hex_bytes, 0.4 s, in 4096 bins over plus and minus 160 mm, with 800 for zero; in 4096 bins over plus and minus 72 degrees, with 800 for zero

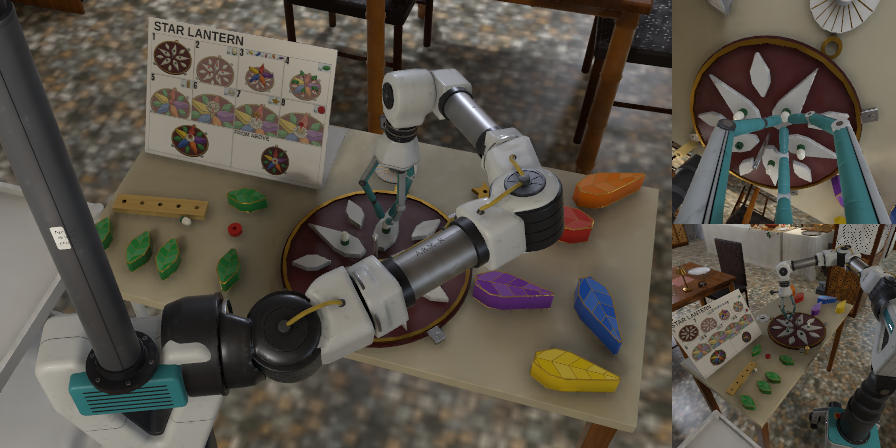R 52 1238 1015, -11 99 -13, 96 7 -26, 12, tips 0 -11 199, 12 7 199, -11 6 199. Base. Camera 1304, -3 78 63, 100 4 0

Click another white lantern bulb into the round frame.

7EF7F08277BB89C801FFF8008578007C87DF8008487E2800800800800
